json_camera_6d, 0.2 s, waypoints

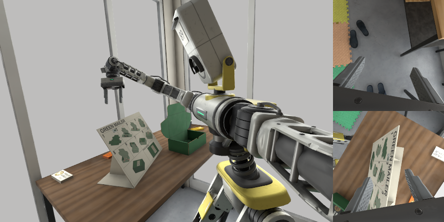R -270 -51 805, 10 97 -21, -99 8 -9, 60. L -189 273 -21, -36 93 -12, -54 -11 83, 86. Base. Camera 438, -7 -98 -17
{"right": {"position": [-0.270, -0.051, 0.805], "rotation": [0.069, -0.220, -0.973, -0.993, 0.079, -0.088], "gripper": 0.060}, "left": {"position": [-0.189, 0.273, -0.021], "rotation": [-0.758, -0.362, -0.542, -0.544, -0.107, 0.832], "gripper": 0.086}, "base": [0.000, 0.000, 0.000]}

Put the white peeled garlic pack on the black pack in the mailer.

{"right": {"position": [-0.269, -0.051, 0.806], "rotation": [0.069, -0.220, -0.973, -0.993, 0.079, -0.088], "gripper": 0.060}, "left": {"position": [-0.189, 0.272, -0.020], "rotation": [-0.758, -0.364, -0.542, -0.544, -0.106, 0.832], "gripper": 0.086}, "base": [0.003, -0.001, -0.120]}
